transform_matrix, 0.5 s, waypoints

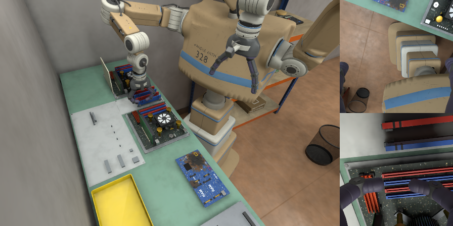R 325 -233 59, -1 1 -100, -86 50 2, 29, tips 0 -23 130, 0 22 131. L 277 153 353, 0 0 -100, 0 -100 0, 126, tips 0 75 146, 0 -74 147. Base. Camera 812 324 719, -56 -43 -71, -64 77 3
right matrix: -0.503 -0.864 -0.012 0.325 -0.865 0.502 0.011 -0.233 -0.003 0.016 -1.000 0.059; gripper: 0.029; thumb: 0.000 -0.023 0.130; index: 0.000 0.022 0.131
left matrix: 1.000 -0.002 0.000 0.277 -0.002 -1.000 0.002 0.153 0.000 -0.002 -1.000 0.353; gripper: 0.126; thumb: 0.000 0.075 0.146; index: 0.000 -0.074 0.147
base: 0.000 0.000 0.000

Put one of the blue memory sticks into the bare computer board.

right matrix: -0.502 -0.865 -0.014 0.326 -0.865 0.502 0.010 -0.232 -0.002 0.017 -1.000 0.059; thumb: 0.000 -0.024 0.130
left matrix: 1.000 -0.001 -0.002 0.278 -0.001 -1.000 0.002 0.153 -0.002 -0.002 -1.000 0.352
base: -0.028 0.025 -0.125
